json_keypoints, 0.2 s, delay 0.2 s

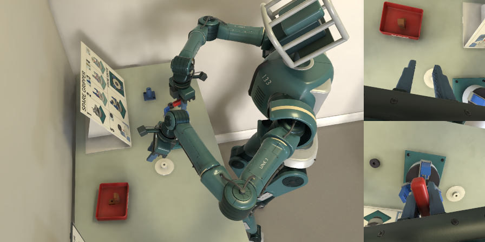R 414 55 1047, 0 0 -100, -69 73 0, 15. L 478 301 1055, 45 7 -89, 17 -99 0, 32. Base. Camera 249 908 2006, 12 -63 -77, -98 -18 -1
{"right": {"points": [413.8, 55.0, 1167.5, 426.0, 42.3, 1047.5, 401.9, 67.7, 1047.5]}, "left": {"points": [424.5, 292.5, 1162.6, 482.2, 275.5, 1055.6, 473.7, 326.3, 1055.3]}, "base": [0.0, 0.0, 0.000]}

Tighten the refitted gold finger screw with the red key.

{"right": {"points": [414.3, 55.0, 1165.9, 421.7, 48.1, 1045.9, 407.2, 61.9, 1045.9]}, "left": {"points": [424.4, 292.5, 1162.9, 482.1, 275.5, 1055.9, 473.5, 326.3, 1055.6]}, "base": [-0.2, 0.0, 0.000]}
